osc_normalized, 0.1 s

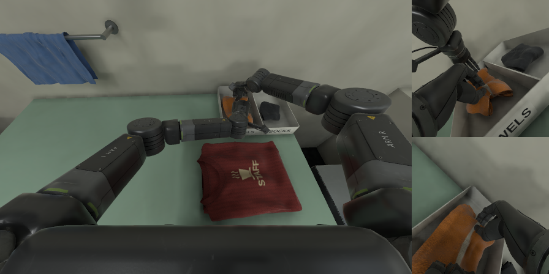R 682 -174 52, 7 1 -100, 97 22 7, 5, tips 18 41 122, 23 62 126, 4 61 126, -13 54 122, -28 56 109. L 560 -184 61, 46 -14 -88, -84 26 -48, 2, tips 17 -41 122, 20 -59 126, 5 -57 125, -13 -53 122, -28 -54 109. Base. Head 0 54. Camera 84 -2 574, 55 0 -84, 0 -100 0

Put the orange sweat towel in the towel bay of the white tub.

[-0.001, -0.005, -0.013, 0.000, 0.000, 0.000, 1.00, 0.000, 0.000, 0.000, 0.000, 0.000, 0.000, 0.000, 0.000, 0.000, 0.000, 0.000, 0.000, 0.000, 0.000, 0.000, -0.006, 0.000, -0.003, 0.000, 0.000, 0.000, 1.00, 0.000, 0.000, 0.000, 0.000, 0.000, 0.000, 0.000, 0.000, 0.000, 0.000, 0.000, 0.000, 0.000, 0.000, 0.000, 0.000, 0.000, 0.000, 0.000, 0.000]
